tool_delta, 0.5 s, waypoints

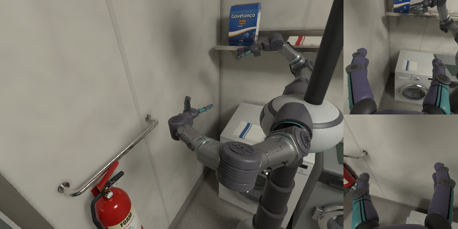R 320 302 980, -91 29 31, 30 -6 95, 83, tips 0 -50 96, 8 49 97, -8 49 97. L 55 360 607, 45 7 89, 89 3 -46, 83, tips 0 50 96, 8 -49 97, -8 -49 97. Camera 1803, -7 54 84, 99 13 0

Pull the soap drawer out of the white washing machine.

R385445610530433436500 L500500500
